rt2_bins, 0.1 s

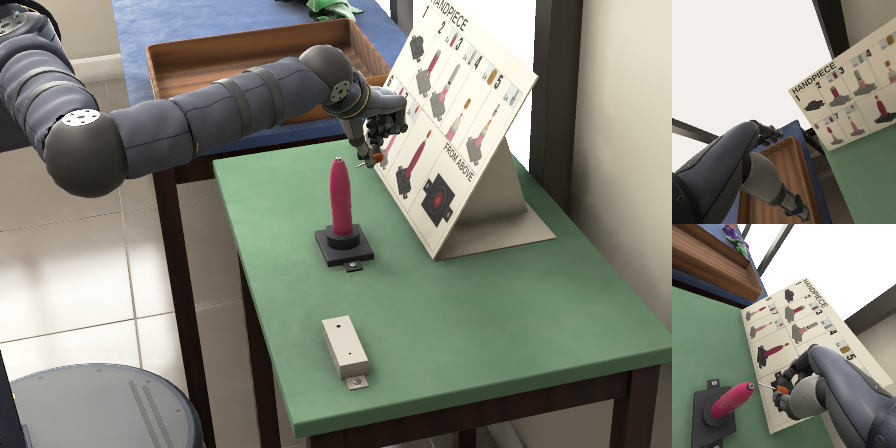R 497 -400 156, 17 7 -98, 75 63 18, 1, tips 15 34 124, 16 58 125, 7 44 66, -10 42 59, -22 41 53. L 508 -23 334, 0 0 -100, -100 0 0, 96, tips 15 12 123, 21 -106 124, 4 -106 125, -13 -107 122, -28 -104 102. Base. Camera -37 -1609 822, 31 80 -51, 92 -39 -6

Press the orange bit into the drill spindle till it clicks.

0 125 129 134 119 118 133 255 128 128 128 128 128 128 128 128 128 128 128 128 128 128 128 128 128 128 128 128 128 0 128 128 128 128 128 128 128 128 128 128 128 128 128 128 128 128 128 128
